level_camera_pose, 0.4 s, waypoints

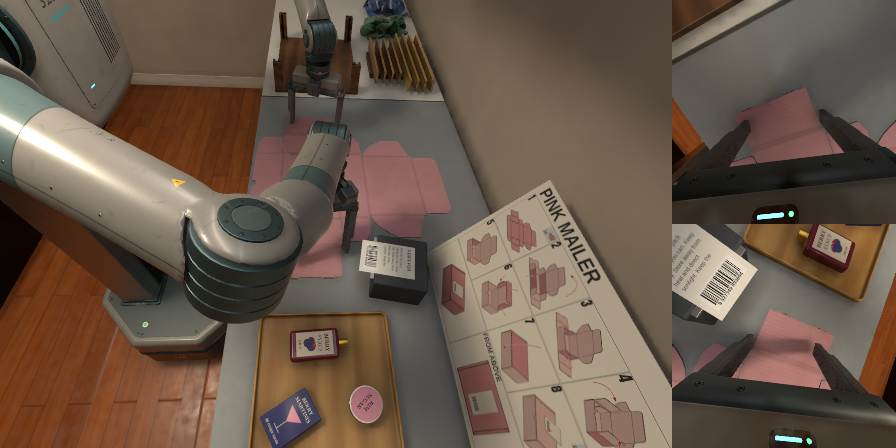R 5 637 379, -3 94 -33, -95 -12 -27, 111. L -28 644 845, -5 100 0, 98 5 -19, 128. Base. Camera 660, 5 81 58, 100 -6 0
R501659345497594467405488473111 L493661461495600500598505481128 B500500500

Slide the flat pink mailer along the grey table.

R488659347495594467405486473111 L480661463494600500598506481128
